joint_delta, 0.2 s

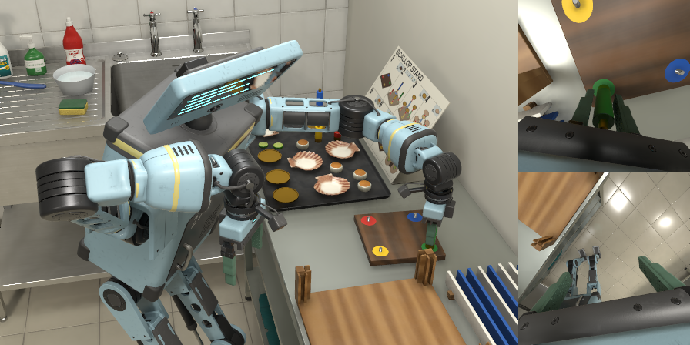R joints 13 134 32 124 137 -80 46, 333 -274 1190, 0 0 -100, 0 -100 0, 110. L joints 108 31 -90 65 88 -88 37, 619 245 962, 0 0 -100, -3 100 0, 32. Torso joints 454. Base. Camera 807 -1209 2092, -35 76 -55, 91 42 -1

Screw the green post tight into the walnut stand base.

R499500500500500501500500 L500500498499503502776500 B500500500
